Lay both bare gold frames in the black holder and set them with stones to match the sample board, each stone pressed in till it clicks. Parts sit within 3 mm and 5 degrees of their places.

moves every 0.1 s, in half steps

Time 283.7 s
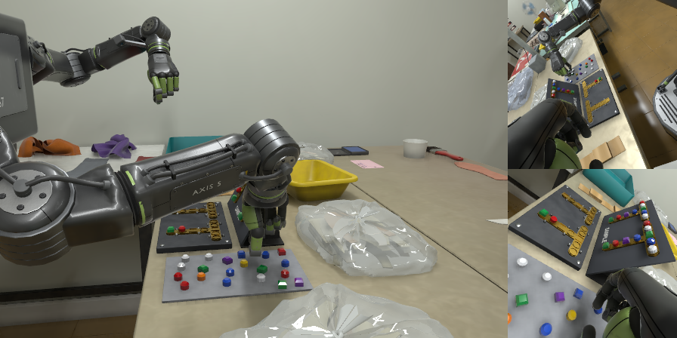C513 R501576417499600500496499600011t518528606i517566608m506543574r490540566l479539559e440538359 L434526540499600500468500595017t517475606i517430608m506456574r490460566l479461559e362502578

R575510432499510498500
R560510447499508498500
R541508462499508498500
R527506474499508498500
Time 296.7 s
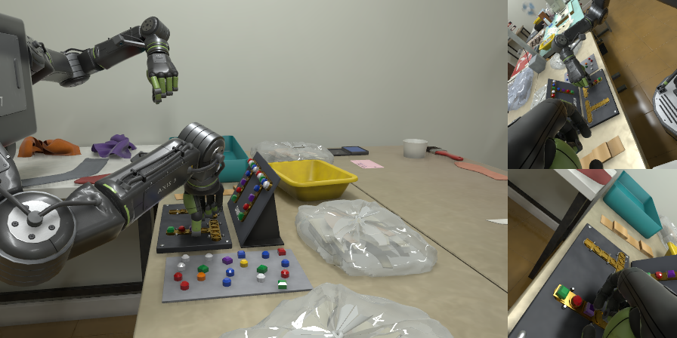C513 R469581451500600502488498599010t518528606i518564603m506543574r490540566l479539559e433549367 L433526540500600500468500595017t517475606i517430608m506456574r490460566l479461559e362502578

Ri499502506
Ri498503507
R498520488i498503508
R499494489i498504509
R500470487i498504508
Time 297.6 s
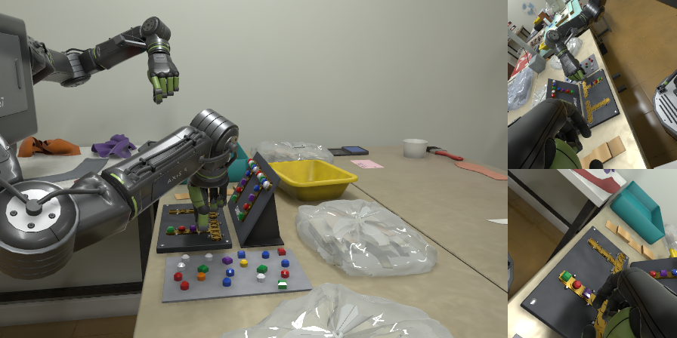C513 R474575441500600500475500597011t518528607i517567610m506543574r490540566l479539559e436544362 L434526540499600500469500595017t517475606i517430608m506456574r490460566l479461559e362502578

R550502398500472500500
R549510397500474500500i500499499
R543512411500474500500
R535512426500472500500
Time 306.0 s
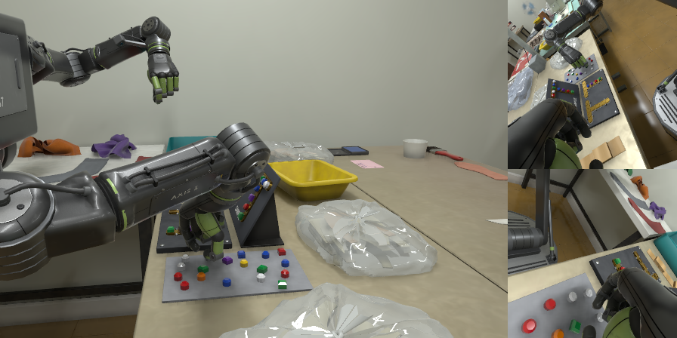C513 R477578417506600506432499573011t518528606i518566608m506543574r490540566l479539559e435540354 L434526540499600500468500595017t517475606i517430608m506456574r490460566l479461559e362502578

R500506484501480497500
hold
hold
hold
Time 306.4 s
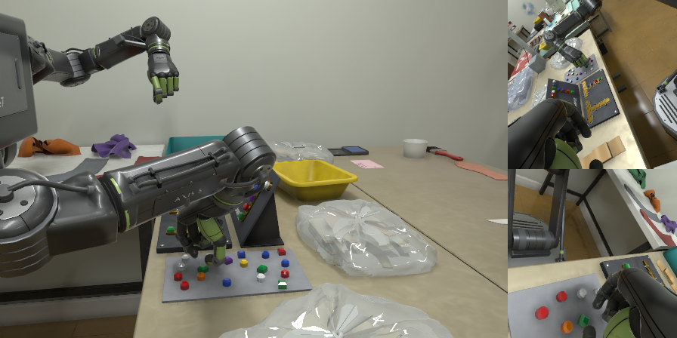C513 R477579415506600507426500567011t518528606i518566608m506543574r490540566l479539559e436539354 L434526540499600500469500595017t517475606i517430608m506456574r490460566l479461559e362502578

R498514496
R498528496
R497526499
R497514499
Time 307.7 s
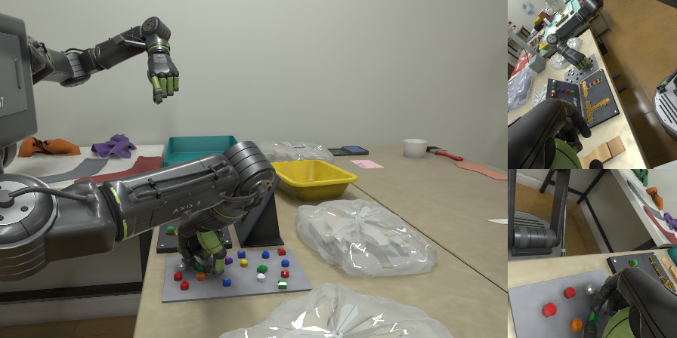C513 R477584415506600507426500567003t517533607i519559608m506543574r490540566l479539559e435541355 L434526540499600500468500595017t517475606i517430608m506456574r490460566l479461559e362502578

Rt500499499i500499499
Rt500500499i500499499m500500499r500500499l500500499
Rt500502499i500498499m500500497r500500497l500500498
hold
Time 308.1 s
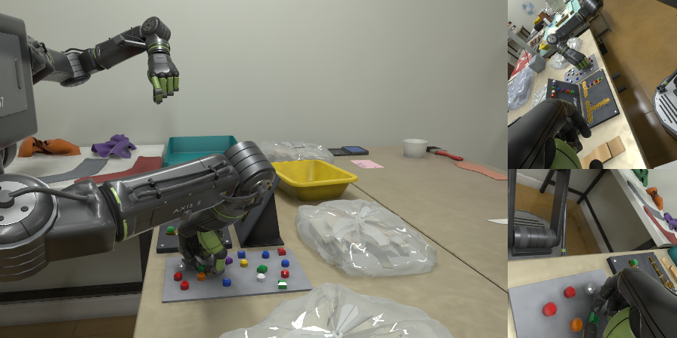C513 R477585415506600507426500567003t517532606i518558608m506543573r490540564l478539558e435541355 L434526540499600500469500595017t517475606i517430608m506456574r490460566l479461559e362502578

R497490499m500500497r500500498l501501498
R499476498
R499468507500506500500r500501499
R498468522500518500500l500500499
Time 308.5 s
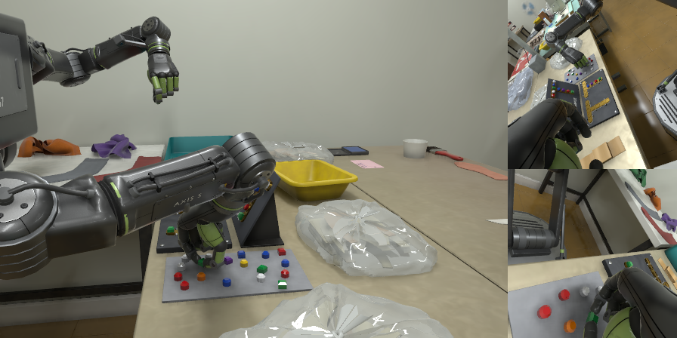C513 R477581416506600507427500568002t517533606i518558608m506543570r490541562l479540556e435540355 L434526540499600500469500595017t517475606i517430608m506456574r490460566l479461559e362502578

R500470543500526500500
R501474565500530500500
R502478580500530500500e515506533
R503484585500530500500e515506537
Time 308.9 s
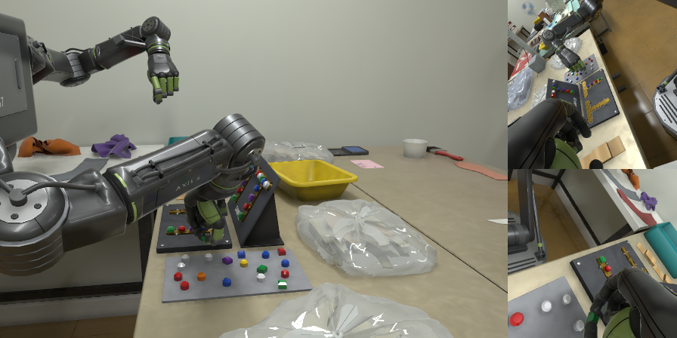C513 R477575429507600505443500582002t517533606i518558608m506543570r490541562l479540556e437541359 L434526540499600500469500595017t517475606i517430608m506456574r490460566l479461559e362502578

R502492583502530499500
R502500583502528499500
R501508577500528500500
R502514567500530500500
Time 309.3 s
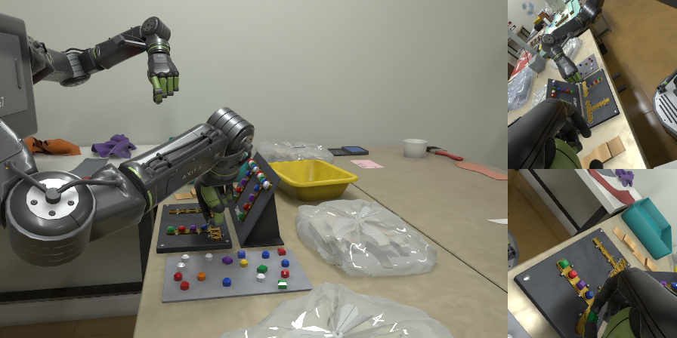C513 R478575447508600503462500593002t517533606i518558608m506543570r490541562l479540556e440543369 L434526540499600500469500595017t517475606i517430608m506456574r490460566l479461559e362502578

R500516550502530499500
R499516532502530499500
R498512517502522499500
R498504505502510499500
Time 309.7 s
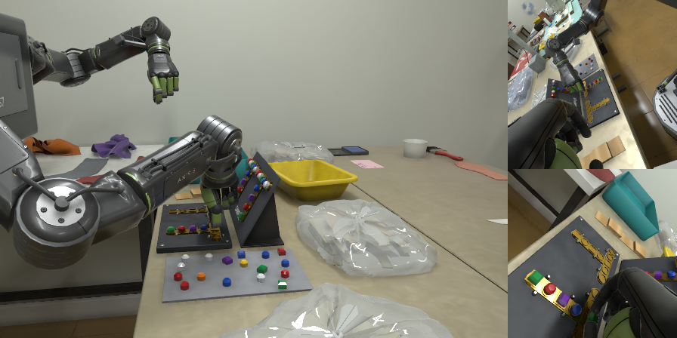C513 R478579455508600502482500598002t517533606i518558608m506543570r490541562l479540556e438547373 L434526540499600500469500595017t517475606i517430608m506456574r490460566l479461559e362502578

hold
hold
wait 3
R500500496
hold
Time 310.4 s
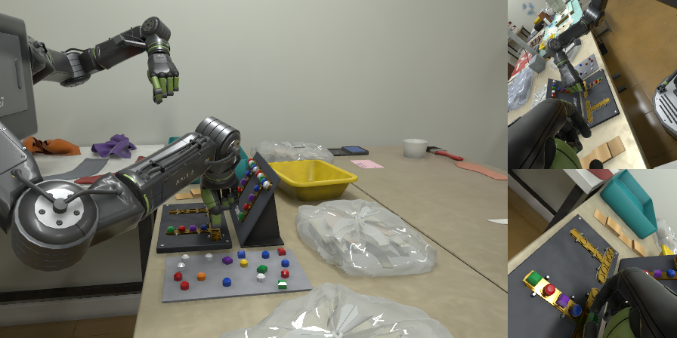C513 R478579455508600502483499599002t517533606i518558608m506543570r490541562l479540556e438547372 L434526540500600500469500595017t517475606i517430608m506456574r490460566l479461559e362502578

hold
hold
R497504499499502498500
R496510502
R496508500500500500500
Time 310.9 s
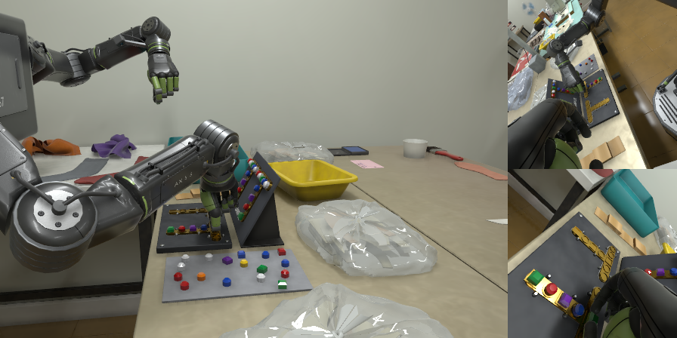C513 R478581456509600501484500599002t517533606i518558608m506543570r490541562l479540556e437548372 L434526540499600500469500595017t517475606i517430608m506456574r490460566l479461559e362502578

hold
hold
Ri500499499
R499498498t501500500i500499500
Rt500497500i500502500
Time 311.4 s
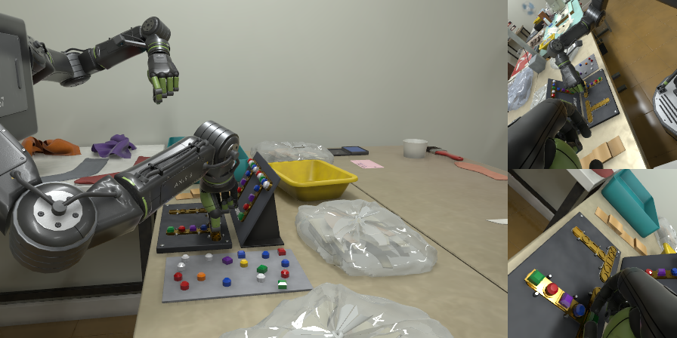C513 R478581456509600502483500599002t518533606i518558608m506543570r490541562l479540556e437548372 L434526540499600500468500595017t517475606i517430608m506456574r490460566l479461559e362502578

Rt500495501i500504500
Rt499493501i499508500m500500501r500500501l500500501
Rt500498500m500500502r500500502l500500502
Rm500500503r500499503
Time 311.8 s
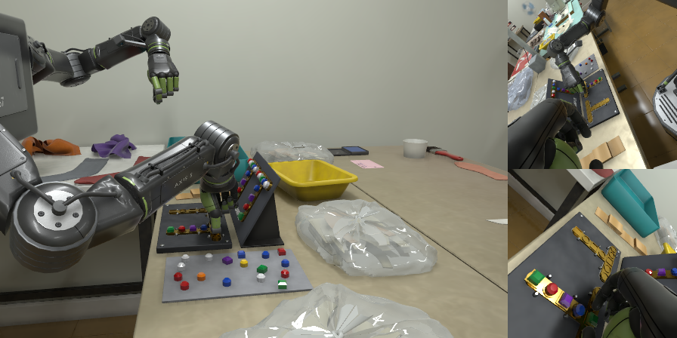C513 R478581456509600502483500599012t517527607i518565608m506543571r491541563l479540557e437548373 L434526540499600500469500595017t517475606i517430608m506456574r490460566l479461559e362502578

Rm500500503l500500502
R499494498
R499484498r500500501
R502480492i500499500m500500501l500499501
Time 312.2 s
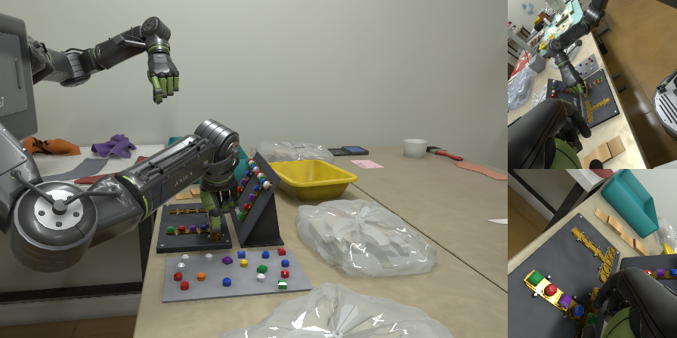C513 R478580456509600502483500599011t518528607i517566608m506543573r491540565l478540558e438547373 L434526540499600500469500595017t517475606i517430608m506456574r490460566l479461559e362502578

R509484479
R510492476
hold
R500498496
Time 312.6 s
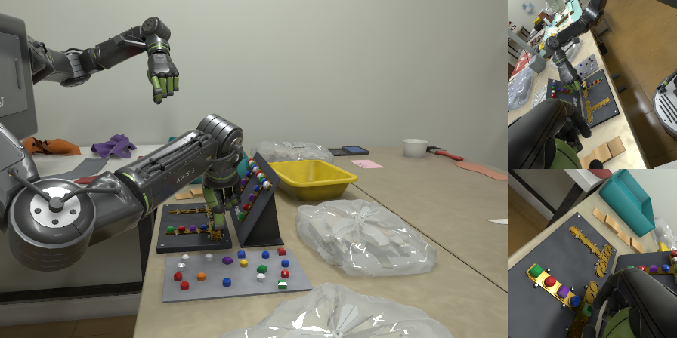C513 R480578452509600502483500599011t518528607i517566608m506543574r491540566l478539559e438546371 L434526540499600500469500595017t517475606i517430608m506456574r490460566l479461559e362502578

hold
hold
R500502496
R501510493
R499524494
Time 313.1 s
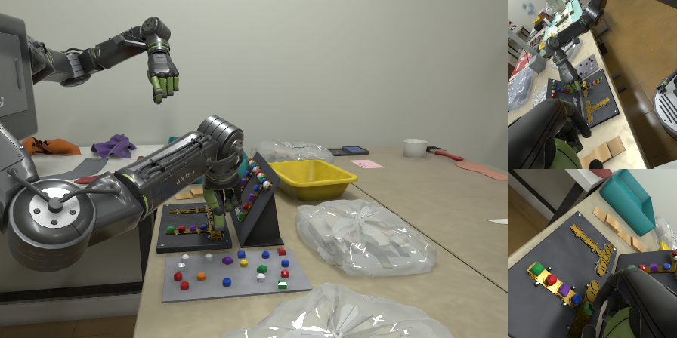C513 R480579452509600502483500599011t518528607i517565608m506543574r491540566l478539559e438546370 L434526540499600500468500595017t517475606i517430608m506456574r490460566l479461559e362502578

R498534496
R499534494
hold
Ri499503506
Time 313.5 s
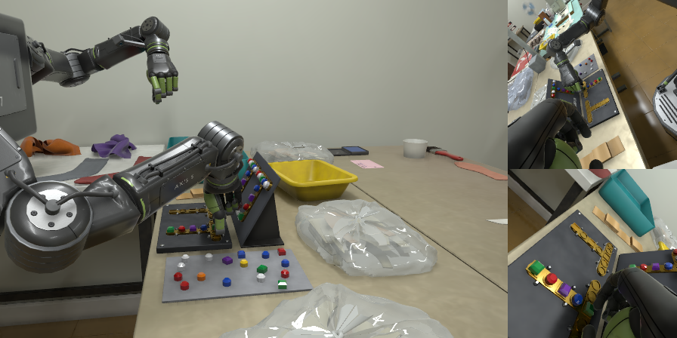C513 R480580453509600504484498599010t518528607i518563603m506543574r491540566l478539559e437547371 L433526540500600500468500595017t517475606i517430608m506456574r490460566l479461559e362502578

hold
R497522490i499504507
R497496490i499504508
R497470486494502501500i498505508
R497468474496514502500i499504506
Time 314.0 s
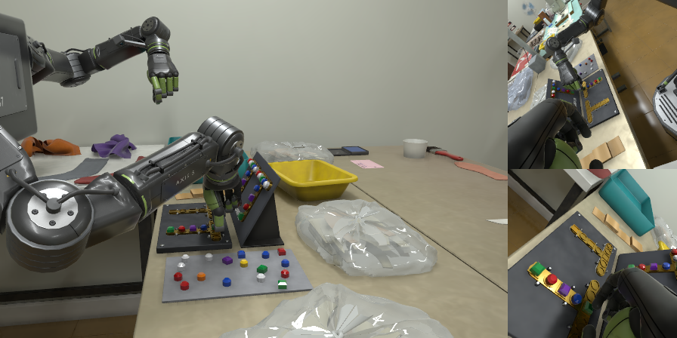C513 R480578451508600502484500599011t518529607i517567611m506543574r491540566l478539559e438546370 L434526540499600500469500595017t517475606i517430608m506456574r490460566l479461559e362502578

R497476456501530502500i500500499
R493492431503544505500i501497497
R494502412501554506500i501497496
R494510417499560507500
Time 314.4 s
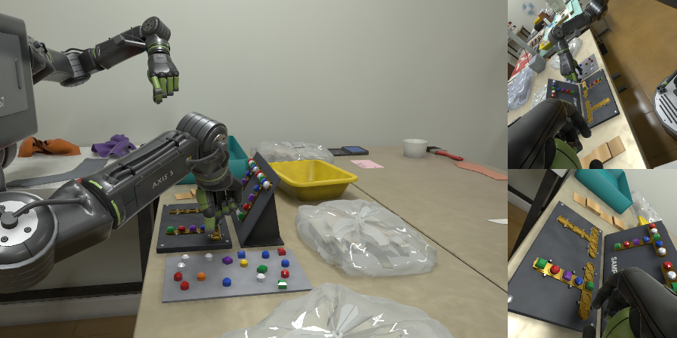C513 R479576438505600500515499599011t518528607i517566609m506543574r491540566l478539559e430547357 L434526540500600500469500595017t517475606i517430608m506456574r490460566l479461559e362502578

R495514432502558508500
R499514451501548506500
R498514467500538504500
R498508483499522503500
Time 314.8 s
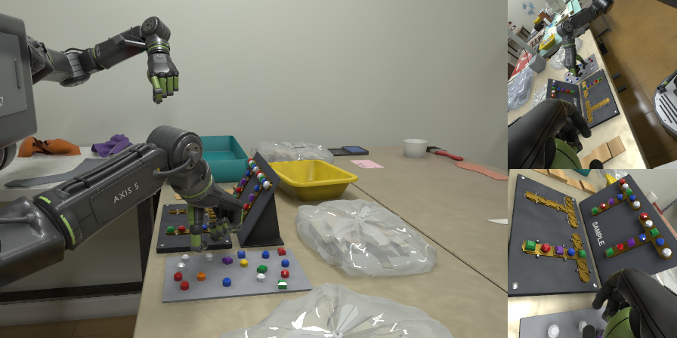C513 R479579427500600500550500587011t518528607i518565608m506543574r491540566l478539559e422549348 L434526540500600500468500595017t517475606i517430608m506456574r490460566l479461559e362502578

hold
R499498498500500500500
hold
R499502498
R499514498
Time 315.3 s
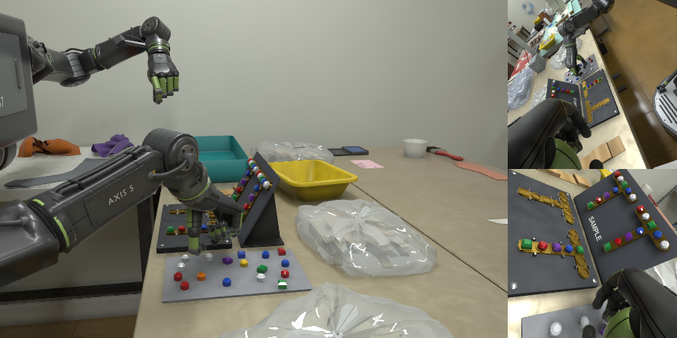C513 R479579426500600500552500585011t518528607i518565608m506543574r491540566l478539559e421549348 L434526540499600500469500595017t517475606i517430608m506456574r490460566l479461559e362502578

R497526499
R497524499
R499514498
R499506498
